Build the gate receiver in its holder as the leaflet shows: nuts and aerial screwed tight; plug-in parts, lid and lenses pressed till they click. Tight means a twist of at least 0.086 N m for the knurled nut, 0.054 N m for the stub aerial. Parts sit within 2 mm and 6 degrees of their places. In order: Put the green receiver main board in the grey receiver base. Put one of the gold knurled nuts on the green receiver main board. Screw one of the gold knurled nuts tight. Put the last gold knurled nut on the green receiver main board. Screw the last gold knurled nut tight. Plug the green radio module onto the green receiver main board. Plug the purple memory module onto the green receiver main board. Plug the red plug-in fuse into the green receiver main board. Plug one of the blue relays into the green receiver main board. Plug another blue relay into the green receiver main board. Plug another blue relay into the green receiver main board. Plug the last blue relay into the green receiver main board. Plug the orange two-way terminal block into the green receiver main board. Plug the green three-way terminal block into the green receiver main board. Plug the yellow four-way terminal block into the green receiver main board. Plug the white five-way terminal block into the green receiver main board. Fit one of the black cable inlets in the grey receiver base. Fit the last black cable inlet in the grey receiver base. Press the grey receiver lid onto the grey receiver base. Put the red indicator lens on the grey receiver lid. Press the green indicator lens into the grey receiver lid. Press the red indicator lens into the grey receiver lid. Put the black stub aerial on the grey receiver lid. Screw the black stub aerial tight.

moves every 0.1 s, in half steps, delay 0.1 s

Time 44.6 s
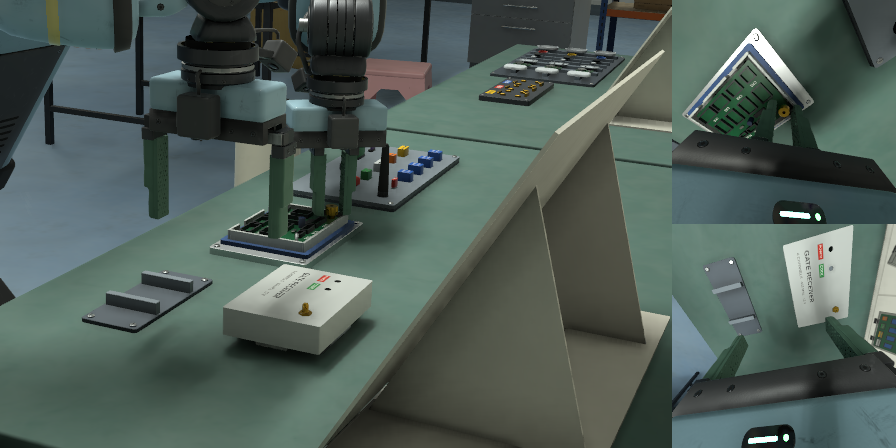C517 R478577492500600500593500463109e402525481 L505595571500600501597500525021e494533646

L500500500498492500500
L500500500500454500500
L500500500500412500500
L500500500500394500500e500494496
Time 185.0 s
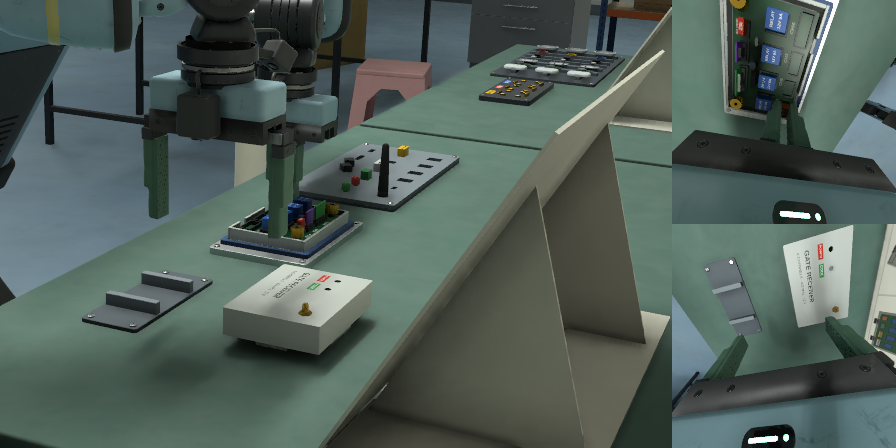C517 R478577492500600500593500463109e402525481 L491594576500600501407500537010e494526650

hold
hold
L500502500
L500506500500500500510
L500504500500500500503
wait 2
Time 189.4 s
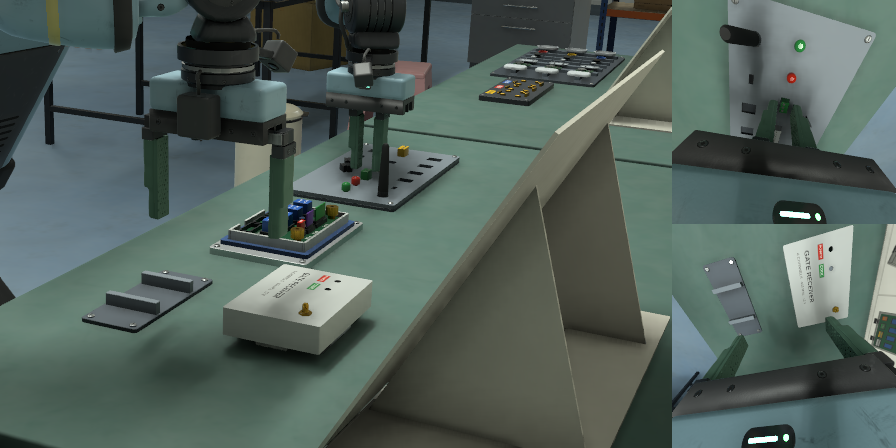C517 R478577492500600500593500463109e402525481 L516596627500600500407500538020e490529697

L500510500
L500510500
L500506500
L500504500
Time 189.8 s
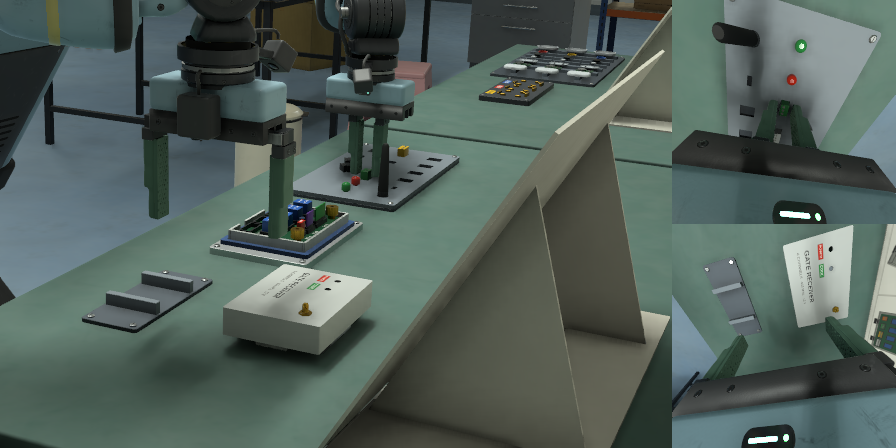C517 R478577492500600500593500463109e402525481 L516598627500600500407500537020e490529697

hold
L500502502500500500480
hold
L500500500
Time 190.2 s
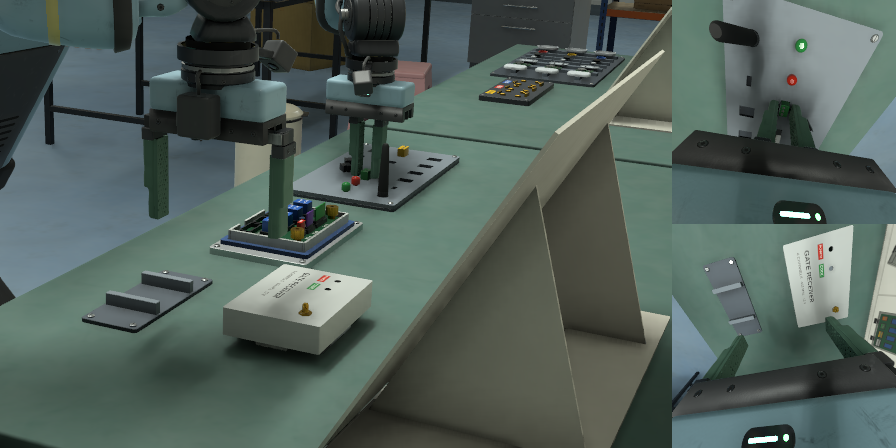C517 R478577492500600500593500463109e402525481 L516598627500600500407500537010e490530697

hold
hold
hold
L500490500
L500480500
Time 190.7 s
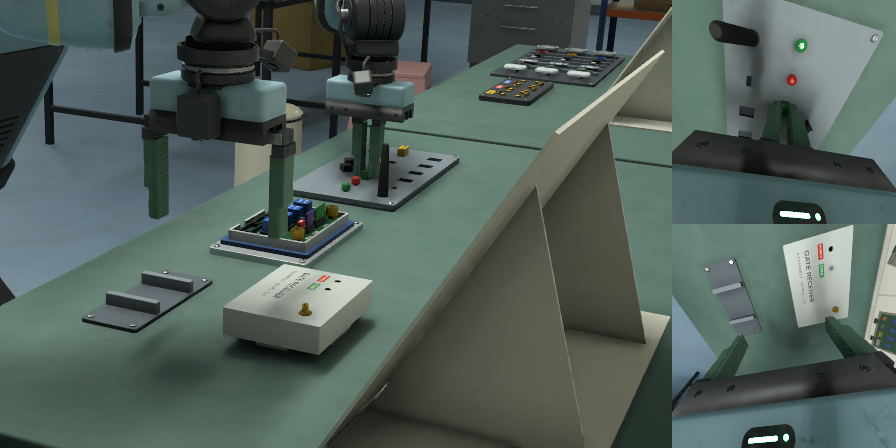C517 R478577492500600500593500463109e402525481 L516597627500600500407500537010e490529697

L498468496
L495462491
L489458475
L481458458e507474473
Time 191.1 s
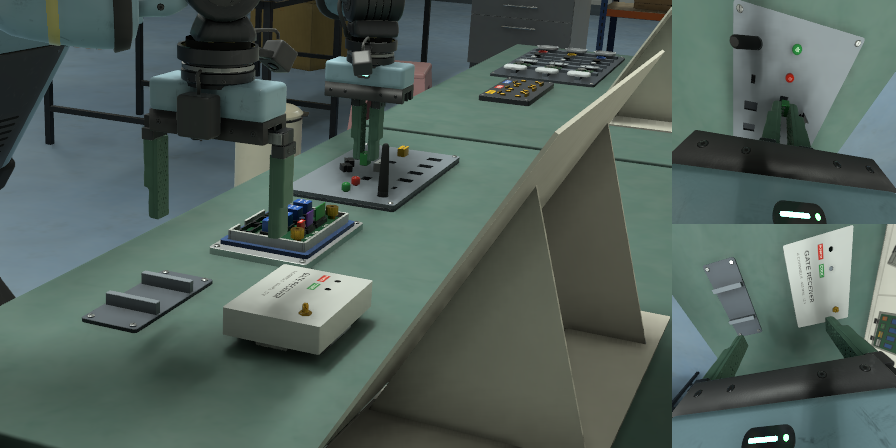C517 R478577492500600500593500463109e402525481 L514590624501600500407500537010e490526696

L470460437500500502500e512474452
L462466422e514476438
L454472407e515478424
L449476396498500500500e513482412
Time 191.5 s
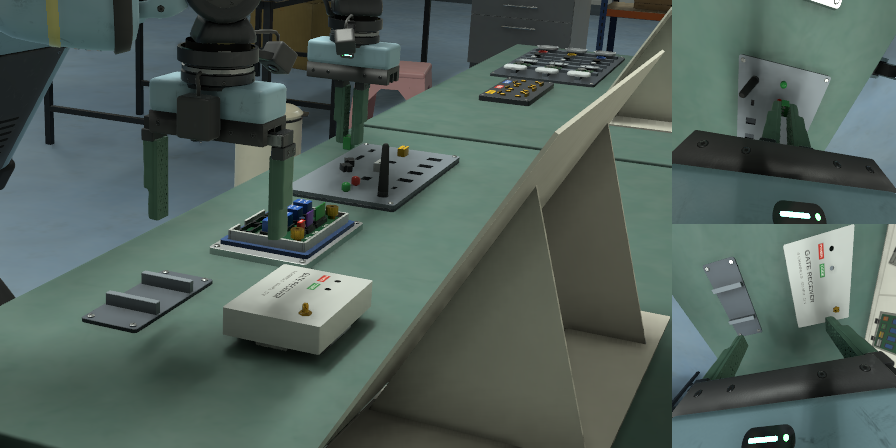C517 R478577492500600500593500463109e402525481 L507582608500600501407500537010e493521682

L446486392e508484406
L446494394
L449502400
L454506407
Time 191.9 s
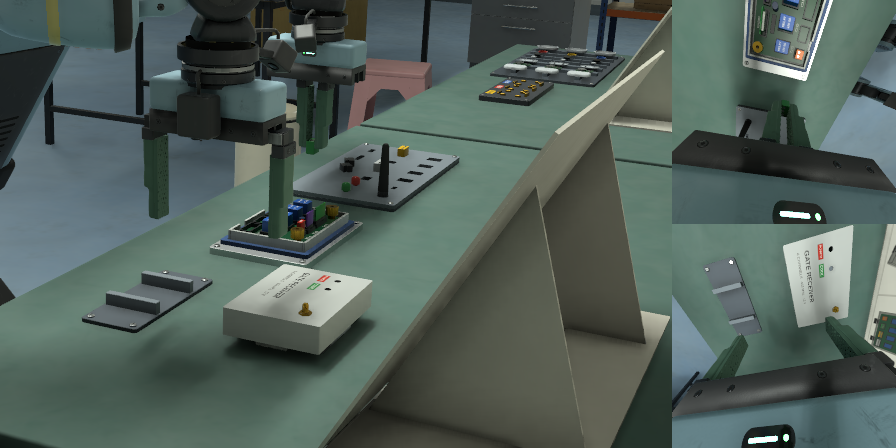C517 R478577492500600500593500463109e402525481 L495580585500600501407500537010e494519661

L462512422
L468520439
L479526460
L489532477
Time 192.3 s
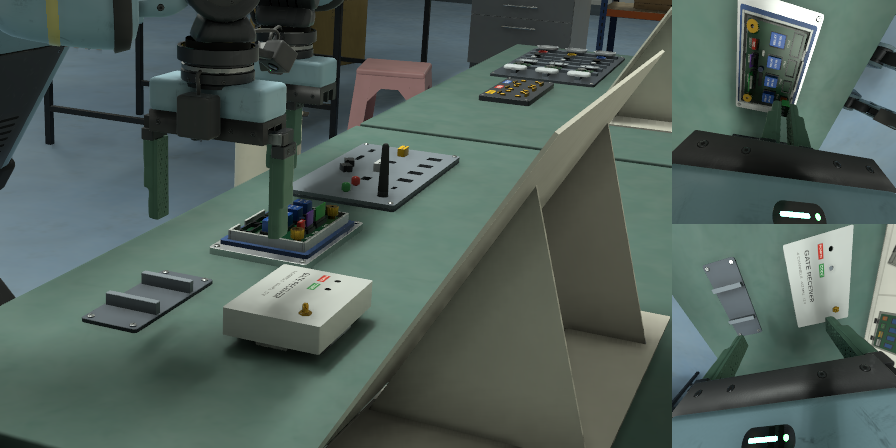C517 R478577492500600500593500463109e402525481 L489584571500600500407500537010e492521647

L497530490
L500524498
L500516502e500500502
L500510500
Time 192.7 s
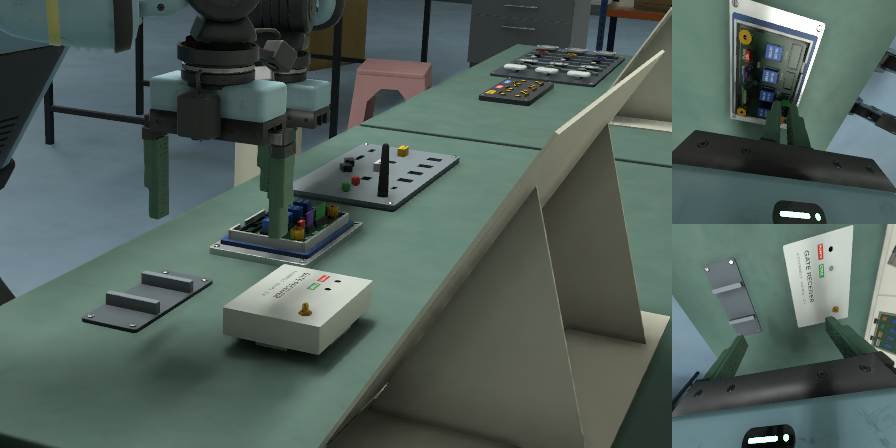C517 R478577492500600500593500463109e402525481 L488589570500600500407500537010e492523645

L500504500
L500504500
L500502500
hold
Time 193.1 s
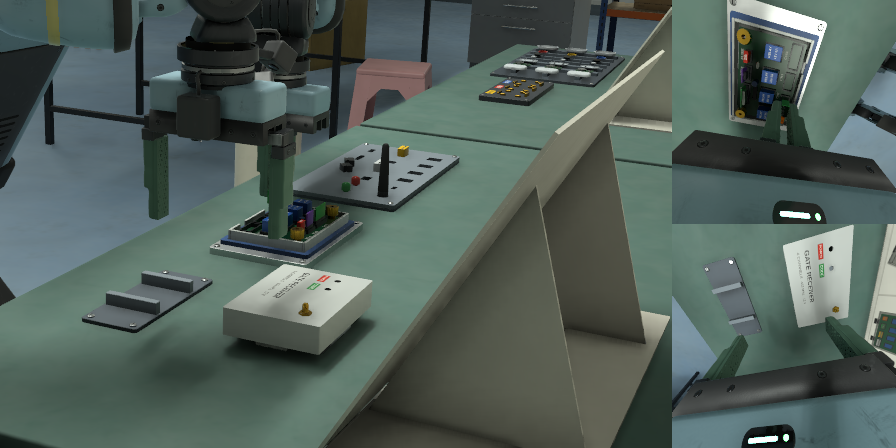C517 R478577492500600500593500463109e402525481 L488590570500600500407500537010e492523645

hold
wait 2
L500504502
L500508502
L500510502
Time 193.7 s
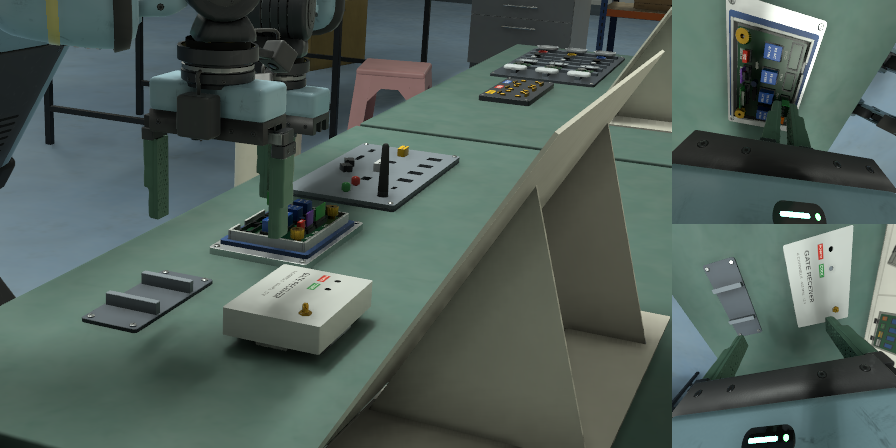C517 R478577492500600500593500463109e402525481 L488591570500600500407500537010e492524645

L500510500
L500510500
L500508500
L500508500
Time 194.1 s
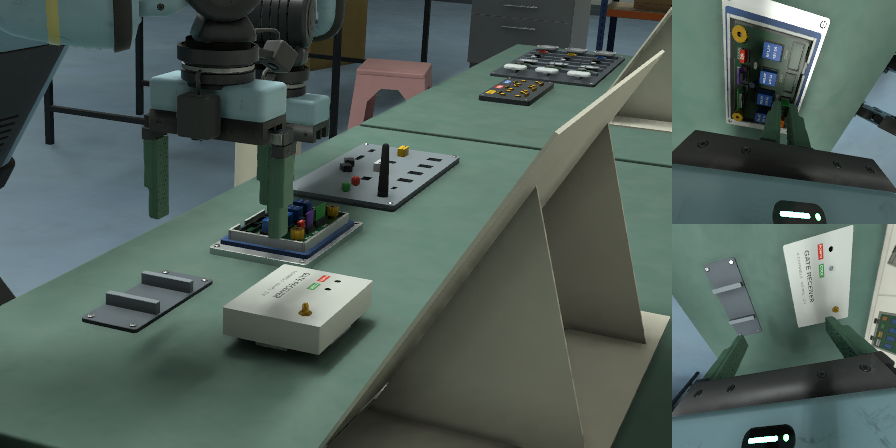C517 R478577492500600500593500463109e402525481 L488593570500600500407500537010e493525645

L500508500
L500508500
L500508500
L500504500
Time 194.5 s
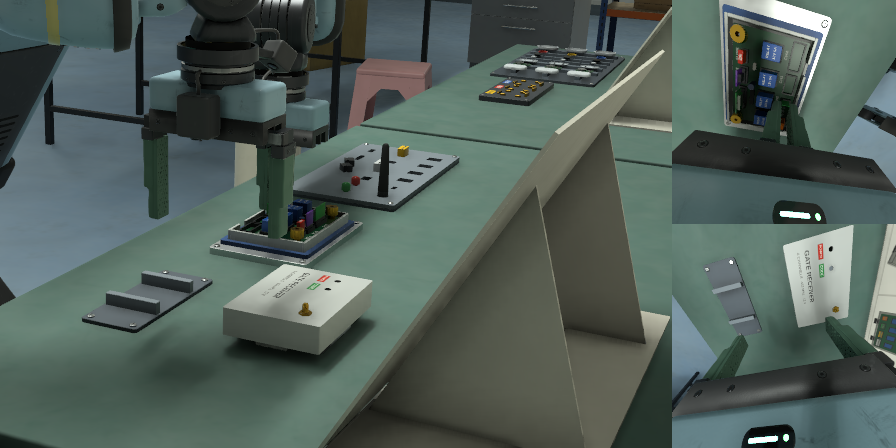C517 R478577492500600500593500463109e402525481 L488594570500600500407500537010e493526645

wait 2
L500512500
L500520500
L500522500
L500522500
hold
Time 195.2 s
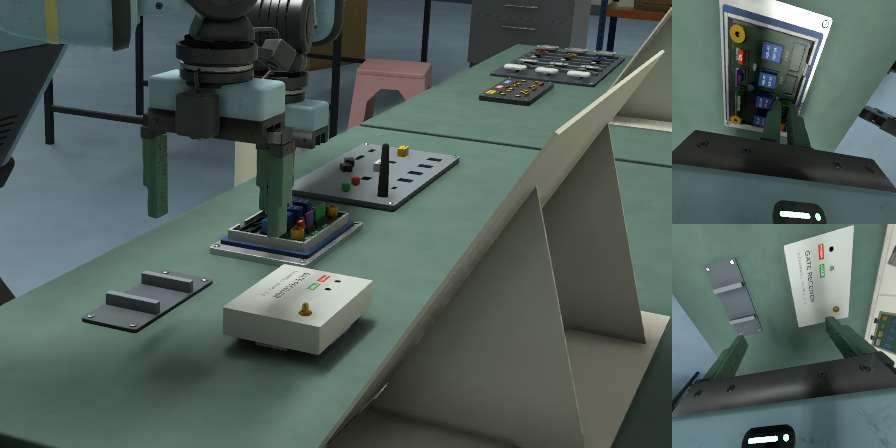C517 R478577493500600500593500463109e402525481 L488595570501600500407501537010e493526645

L500520500
L500510500
L500500500
L500496500
L500492500
hold
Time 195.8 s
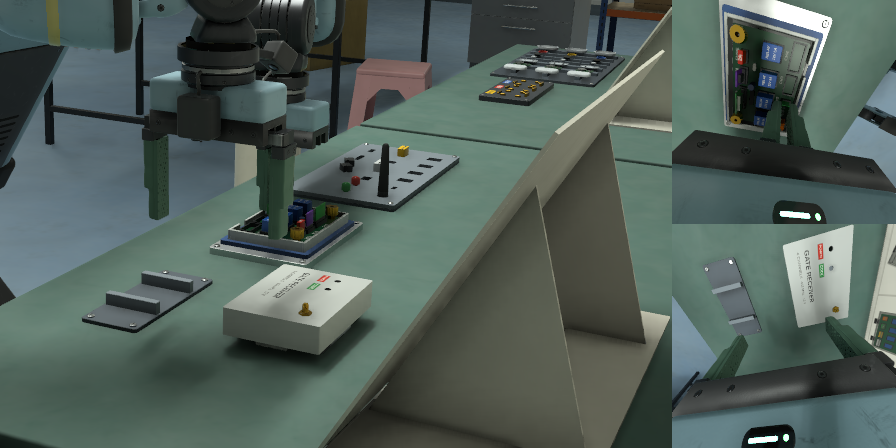C517 R478577492500600500593500463109e402525481 L488594570500600500407500537010e493526645

hold
hold
L500498500
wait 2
L500502500
L500506500500500500510
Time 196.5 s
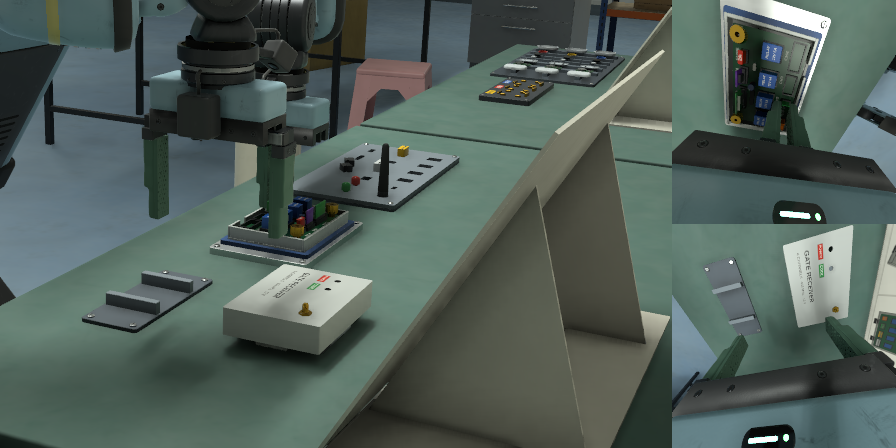C517 R478577492500600500593500463109e402525481 L488594570500600500407500537010e493526645

L500506500500500500503
hold
hold
hold
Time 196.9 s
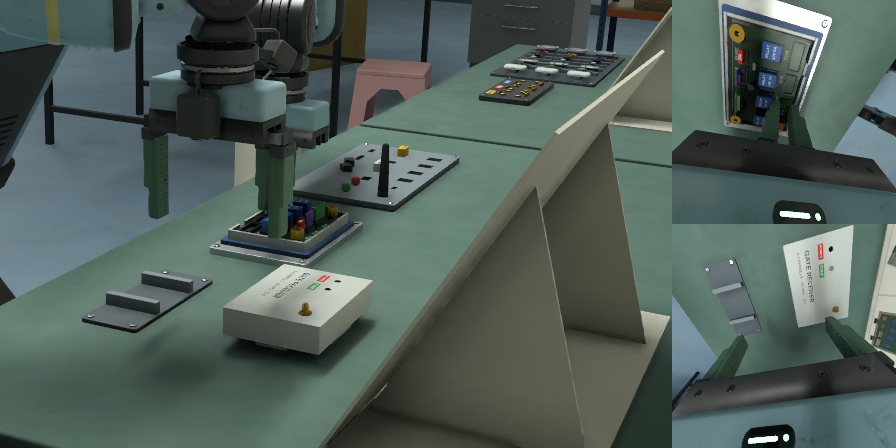C517 R478577492500600500593500463109e402525481 L488595570500600500407500537013e493526645

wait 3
L500490500
L500476500
L502466504
L505464511500500500507
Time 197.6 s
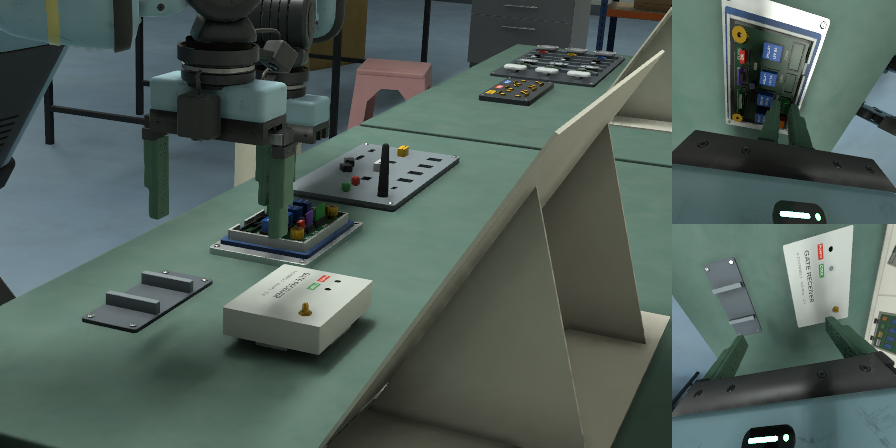C517 R478577492500600500593500463109e402525481 L488591570500600500407500537013e493524646

L514466529
L522468548
L533472570
L541476590e507486586
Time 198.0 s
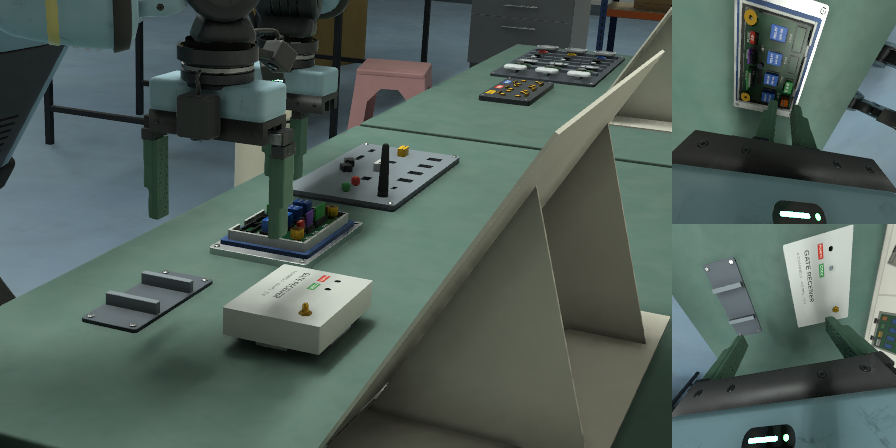C517 R478577492500600500593500463109e402525481 L492584578500600500407500537020e494521656

L549482605e501486605
L553488614
L555492618
L555498620502500500500
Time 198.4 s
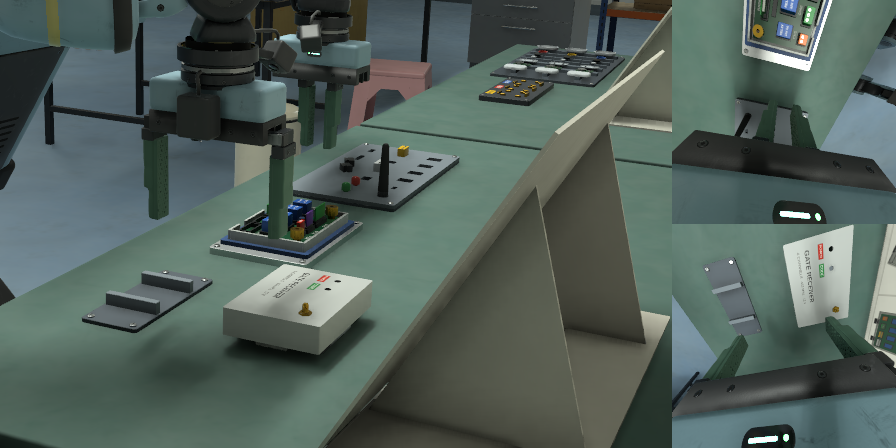C517 R478577492500600500593500463109e402525481 L502580601500600499407500537020e493520680

L555502620e476508600
L555504620
L555508618
L555512618
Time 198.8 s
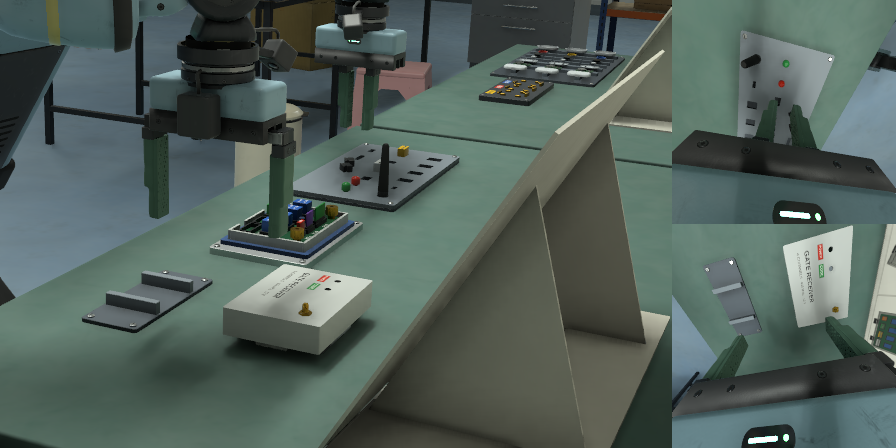C517 R478577492500600500593500463109e402525481 L514581628500600499407500538020e487523702

L555514616
L552516610e467512557
L544520595502500498500
L536522576
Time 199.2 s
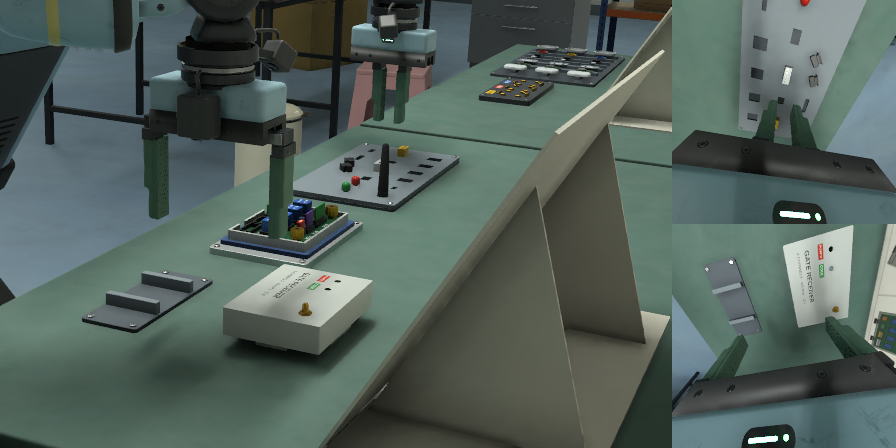C517 R478577492500600500593500463109e402525481 L525584652499600499407500538020e480527715

L523530554502500500500
L514534534
L508532515
L502524504
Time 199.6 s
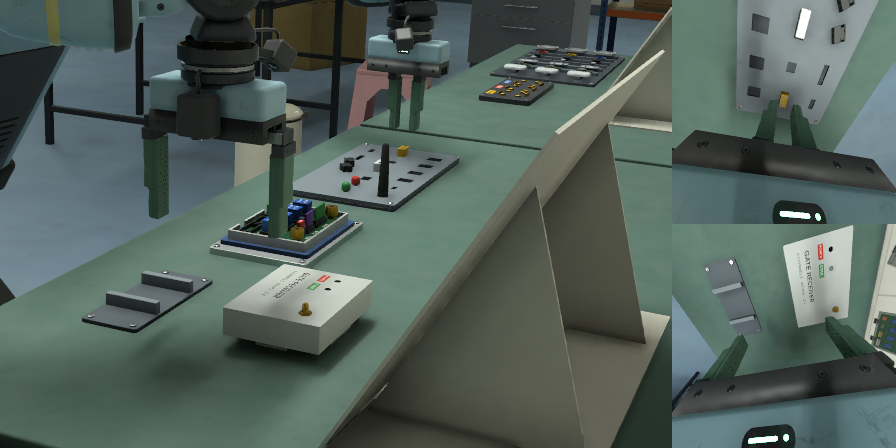C517 R478577492500600500593500463109e402525481 L530591663500600500407500538020e478530718

L500516500
L500510498
L500506498
L500504500
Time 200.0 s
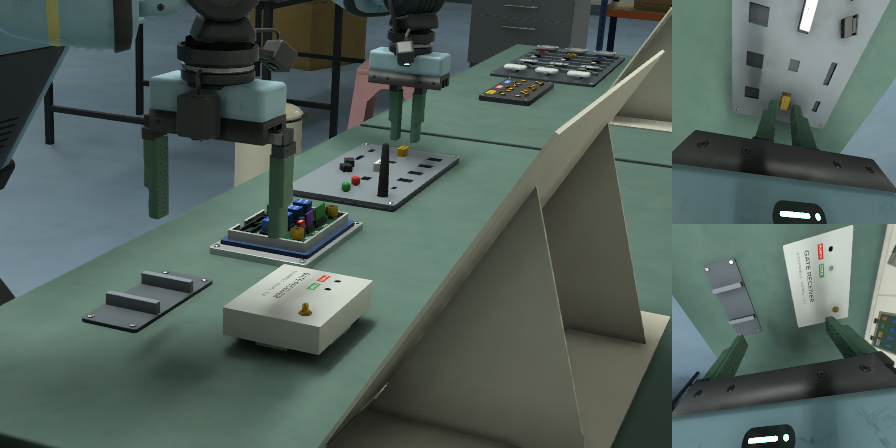C517 R478577492500600500593500463109e402525481 L530594663500600500407500538020e478531718

hold
hold
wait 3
L498504498
L498508498
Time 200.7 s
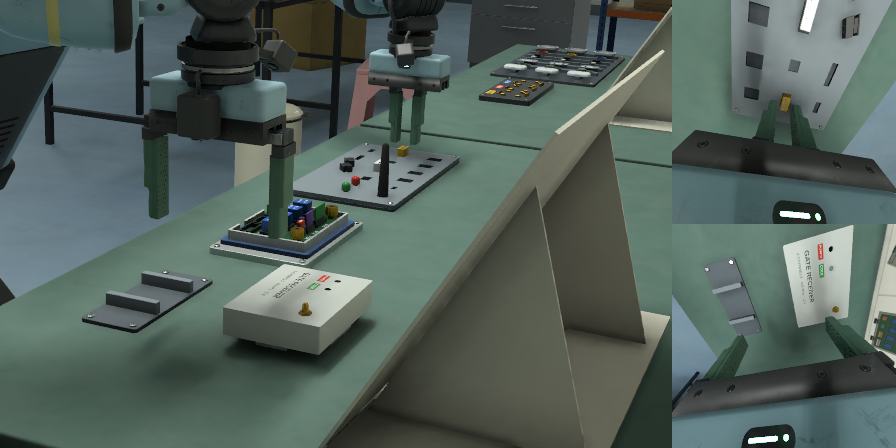C517 R478577492500600500593500463109e402525481 L530594663500600500407500538020e478531718

L498508498
L498508498
L498510500
L500512500
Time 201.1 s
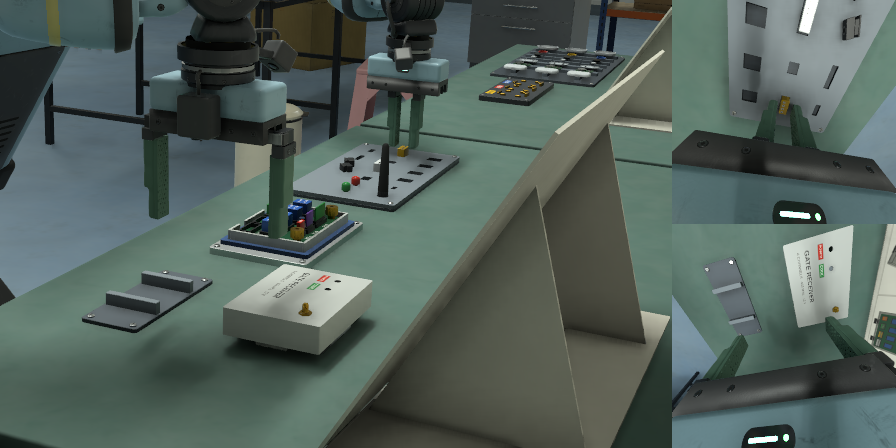C517 R478577492500600500593500463109e402525481 L530596662500600500407500538020e478532718

L502510500
L502506500
L500504500
hold
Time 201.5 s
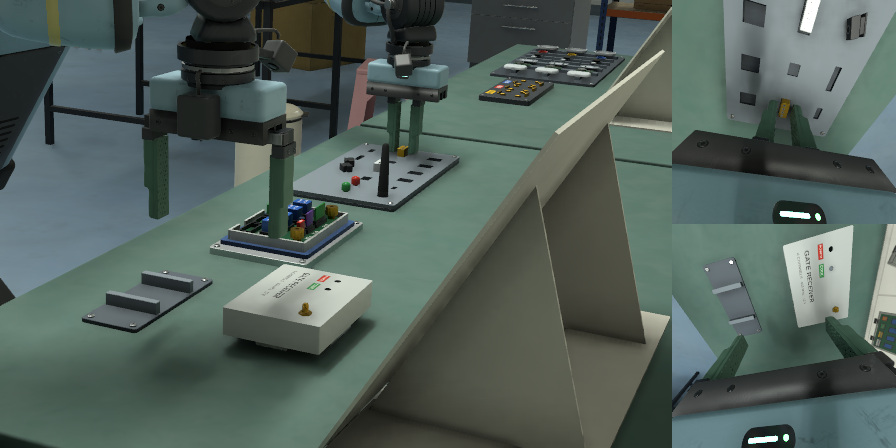C517 R478577492500600500593500463109e402525481 L530598662500600500407500537020e478532718

hold
L500500500500500500480
hold
hold
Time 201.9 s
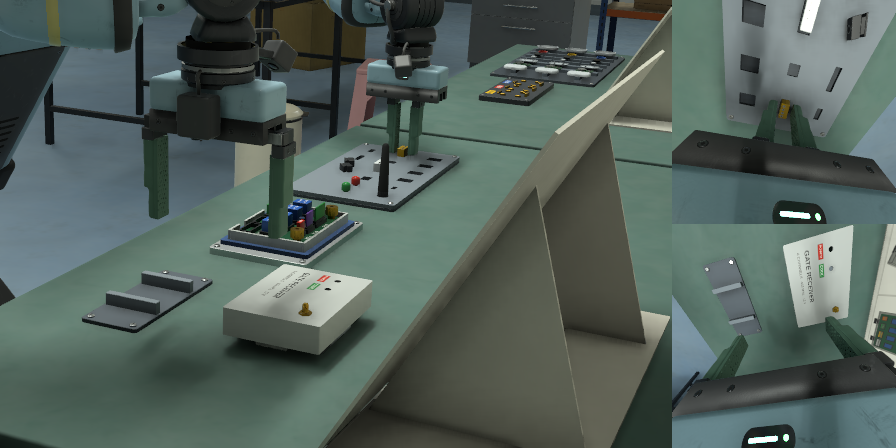C517 R478577492500600500593500463109e402525481 L530598662500600500407500538011e478532718

hold
hold
hold
L500490500
L500478500
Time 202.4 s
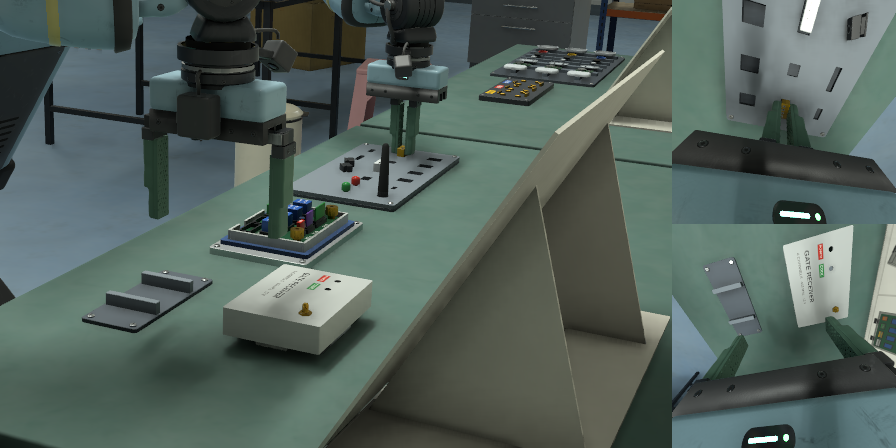C517 R478577492500600500593500463109e402525481 L530598662500600500407500538010e478532718

L498466496
L495458489
L486458471
L478462450e512478480
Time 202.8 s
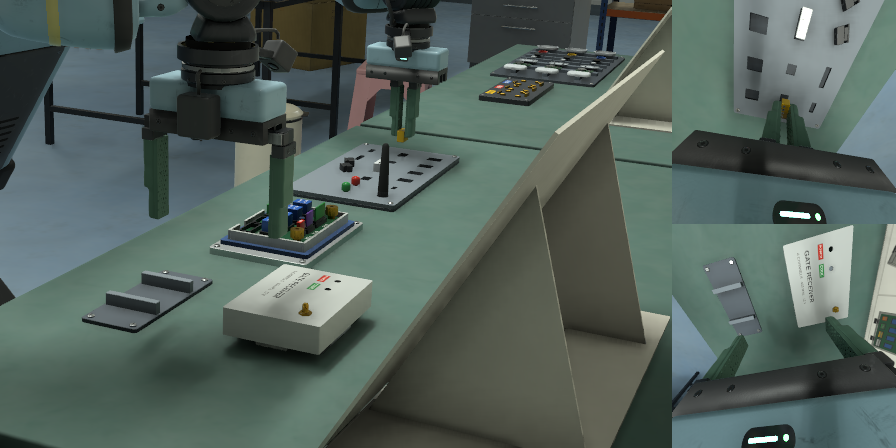C517 R478577492500600500593500463109e402525481 L528589659500600500407500537010e479530717

L469468427e520472467
L461472410
L455476399
L450480393
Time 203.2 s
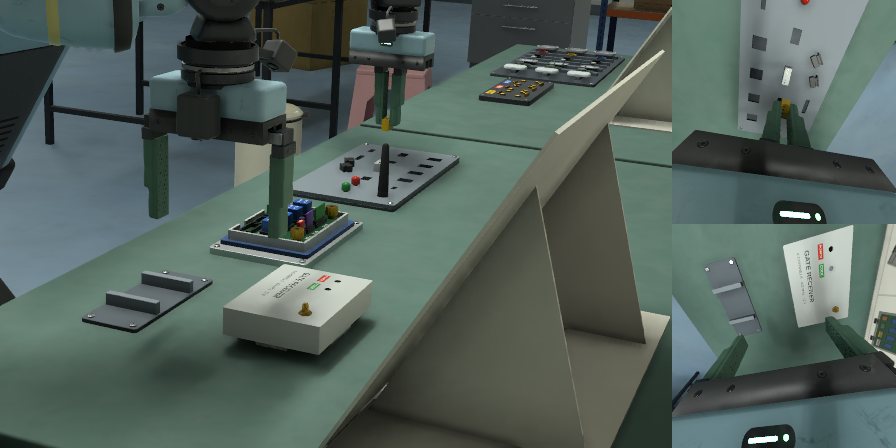C517 R478577492500600500593500463109e402525481 L520583641500600501407500538010e484525708

L448484390
L450486387498500500500e531480422
L450490387e527476412
L450492387e523482410
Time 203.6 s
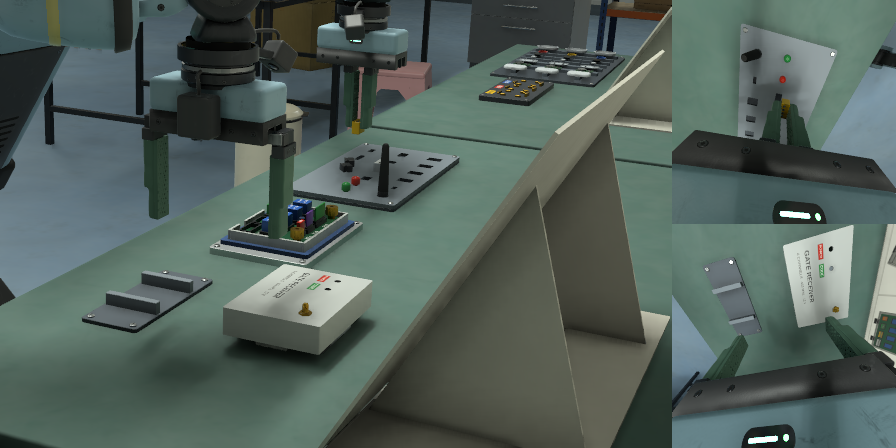C517 R478577492500600500593500463109e402525481 L509580617500600501407500537010e491520690

L450494387e518486405
L448496390e513490398
L448498390498500500500e507494396
L450502389e499492395
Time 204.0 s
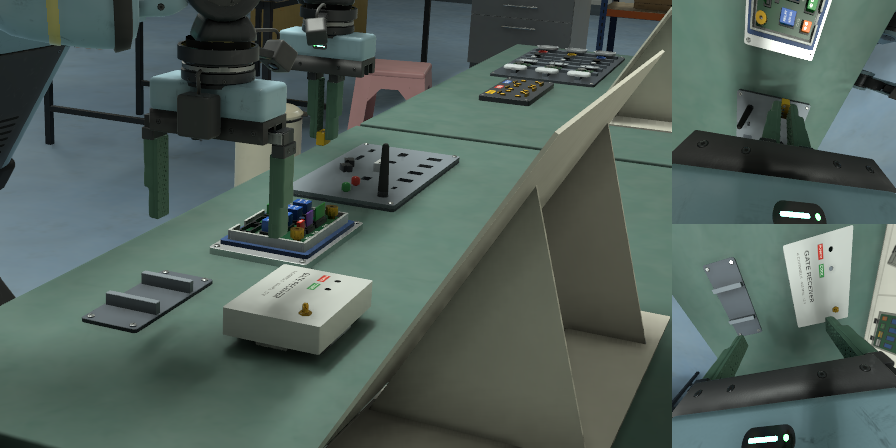C517 R478577492500600500593500463109e402525481 L498579592500600501407500537010e494518668

L450506393
L453510399
L461516414
L467524430
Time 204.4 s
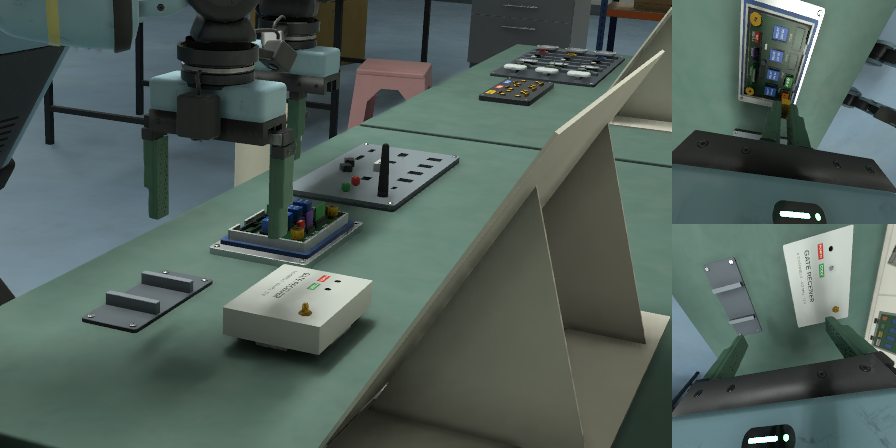C517 R478577492500600500593500463109e402525481 L488581570500600501407500537010e492519646

L478530452
L487532473
L495530489
L500524496500500502500
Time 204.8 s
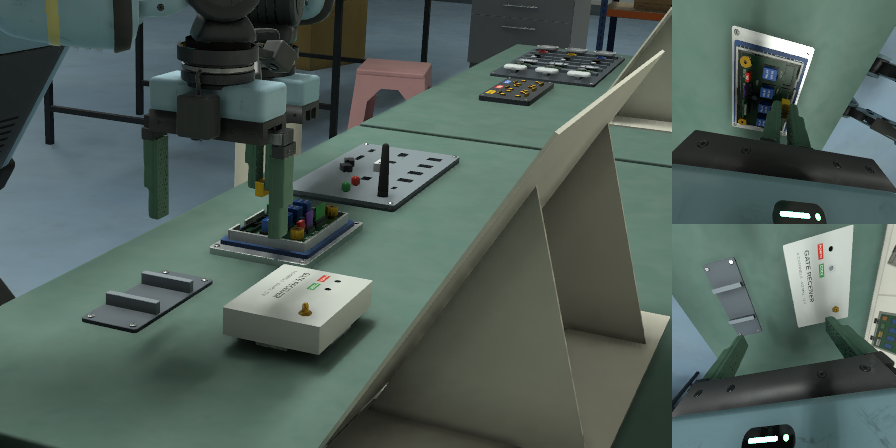C517 R478577492500600500593500463109e402525481 L485588563501600500407501537010e490523638

L500516500
L500510500
hold
L500502500
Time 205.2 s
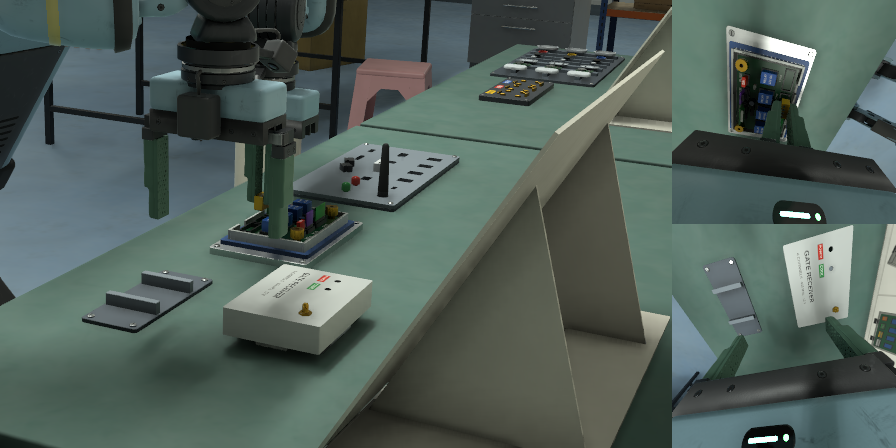C517 R478577492500600500593500463109e402525481 L485590563500600500407500537010e490524638

L500502500
hold
hold
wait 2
L502504500
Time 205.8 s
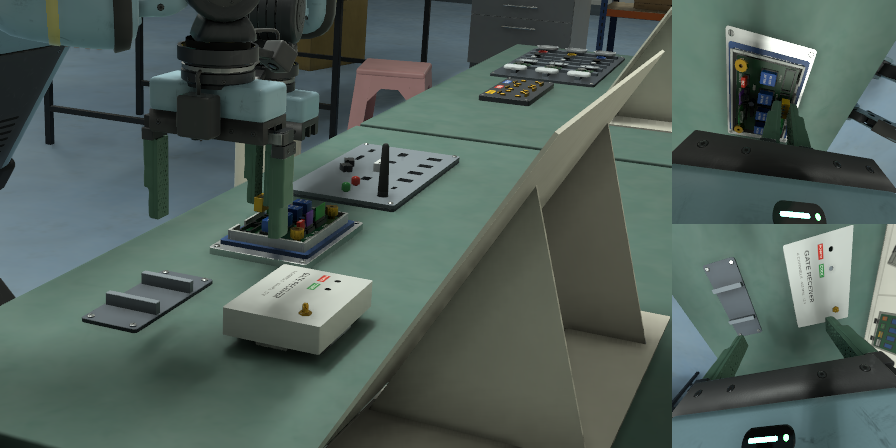C517 R478577492500600500593500463109e402525481 L485590563500600500407500537010e490525638

L502508500498500498500
L500510500
L500510502
L500508502
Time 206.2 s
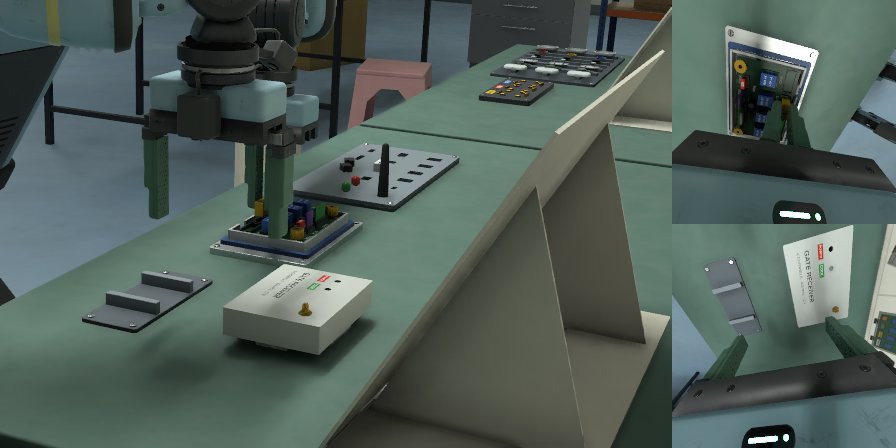C517 R478577492500600500593500463109e402525481 L485592563501600499407501537010e491525638

L500508500
L500508500
L500508500
L500508500
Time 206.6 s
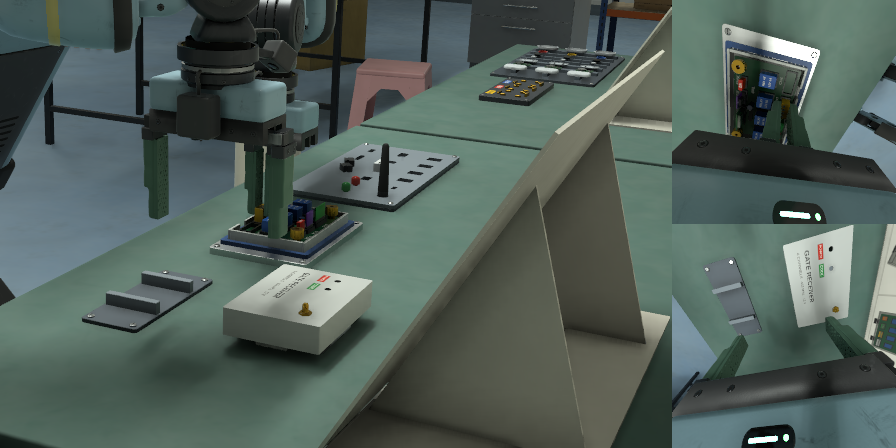C517 R478577492500600500593500463109e402525481 L485594563500600500407501537010e491526638

L500506500
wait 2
L500512500
L500520500
L500522500
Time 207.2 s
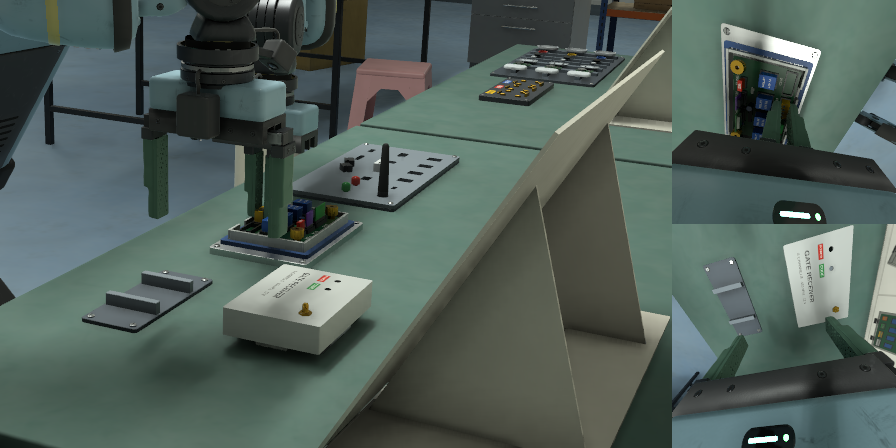C517 R478577492500600500593500463109e402525481 L485595563501600499407501537010e491527638

L500522500
hold
L500520500
L500510500
L500500500e500490498
Re500498500 L500494500e498488496
L500492500500500500500e500498502
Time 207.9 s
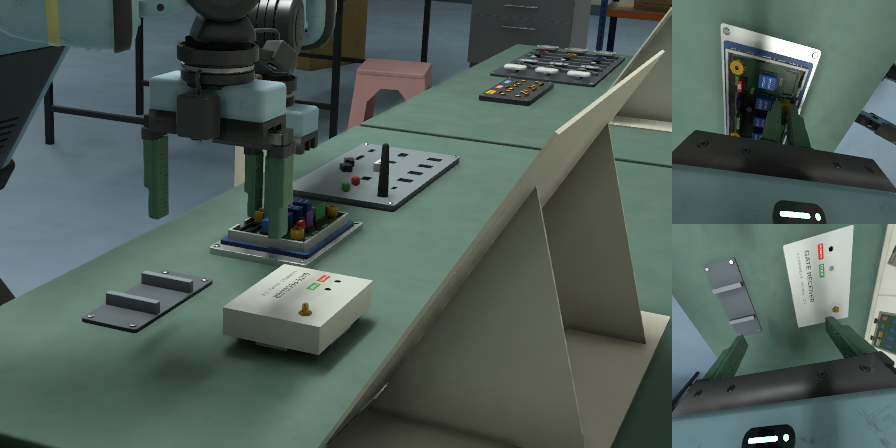C517 R478577492500600500593500463109e402526481 L485595563500600500407500537010e490526638

Le500500500
hold
hold
hold
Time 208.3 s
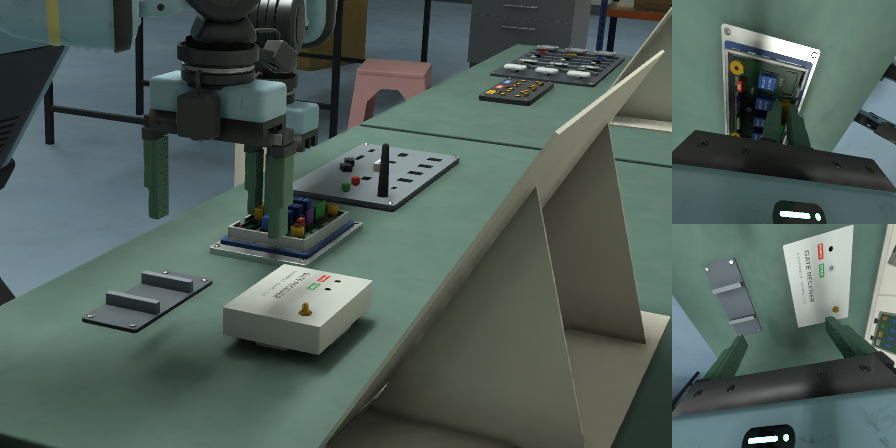C517 R478577492500600500593500463109e402525481 L485594563500600500407500537010e490526638

hold
L500502500
L500506500500500500510
L500504500500500500503
L500502500
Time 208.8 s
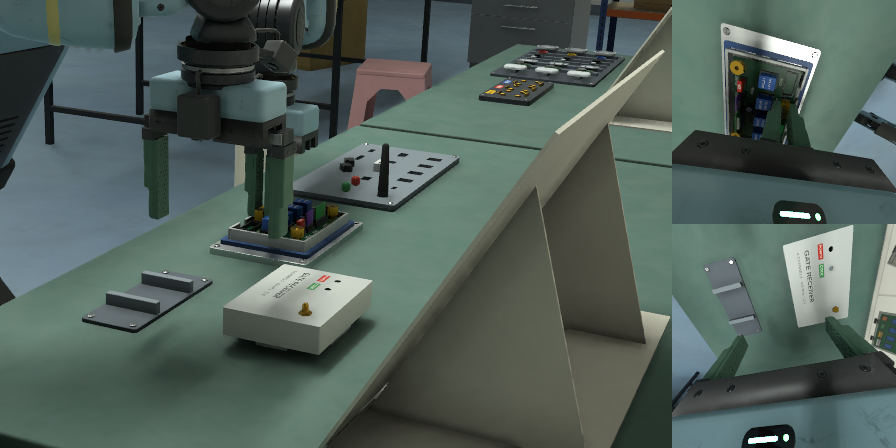C517 R478577492500600500593500463109e402525481 L485594563500600500407500537016e490526638

hold
hold
hold
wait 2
L500488500
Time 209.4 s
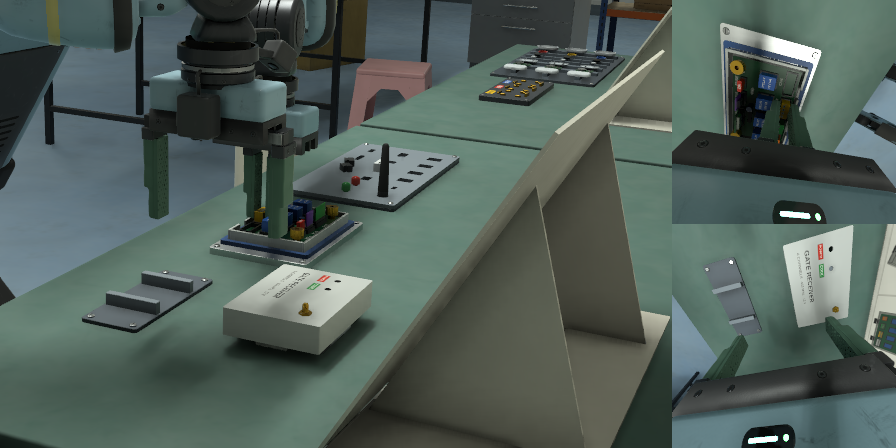C517 R478577492500600500593500463109e402525481 L485595563500600500407500537013e490526638

L500476500
L500468504
L505464509500500500507
L513462527
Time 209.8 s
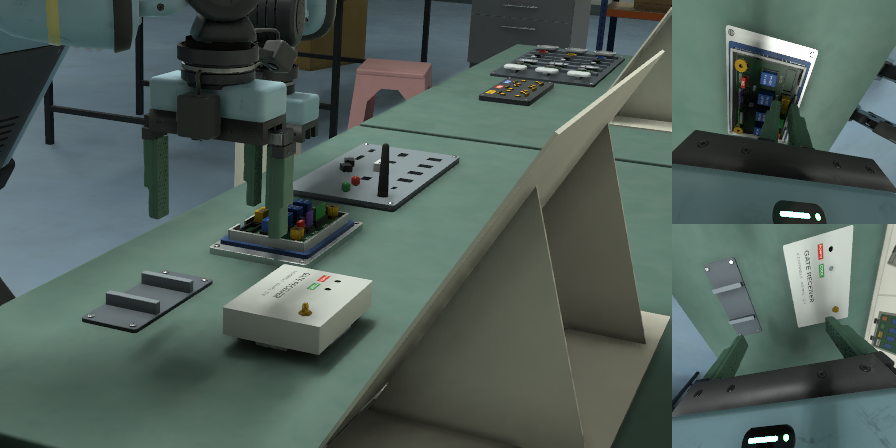C517 R478577492500600500593500463109e402525481 L486589563500600500407500537015e491523639

L522466544
L532472566
L541476586e513478587
L549482601e510484599
